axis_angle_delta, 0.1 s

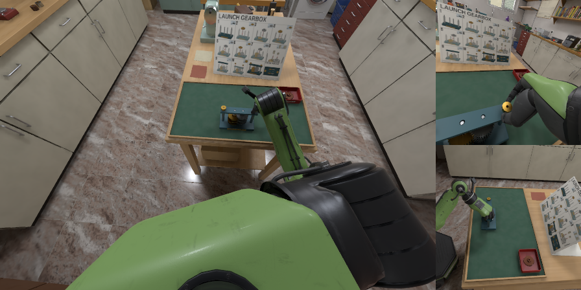R 483 -306 128, 27 16 -95, 51 -86 0, 14, tips 13 28 124, 16 68 126, 7 45 63, -10 42 55. Base. Camera 110 -18 639, 43 -13 -89, -29 -96 0

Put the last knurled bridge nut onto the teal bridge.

position: 0.1 0.1 0.1; rotation: -0.48 0.41 0.78 28.2; gripper: 1.8; thumb: 0.0 -0.3 0.0; index: 0.0 0.3 0.0; middle: 0.0 -0.1 0.6; ring: 0.0 -0.1 0.5
base: 0.0 0.0 0.0
